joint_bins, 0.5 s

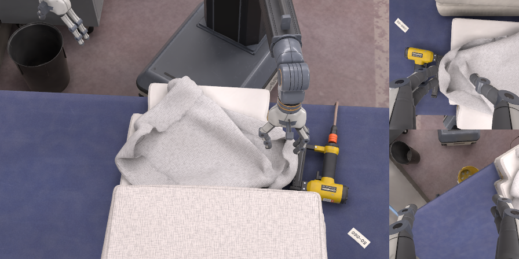R joints -8 107 223 0 -107 -82, 658 -80 295, 0 0 -100, 0 100 0, 126, tips 0 -75 146, 12 74 147, -12 74 147. L joints 39 99 245 3 -87 80, 611 603 215, 19 9 -98, 48 -88 1, 54, tips 0 36 145, 12 -35 147, -12 -35 147. Torso joints 621. Camera 1382 891 1709, -40 -29 -87, -55 83 -3

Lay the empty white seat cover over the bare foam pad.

128 128 128 128 128 128 255 128 128 128 128 128 128 128 128 128 130 145 118 128 111 127 112 128 128 128 128 128 128 128 128 128 128
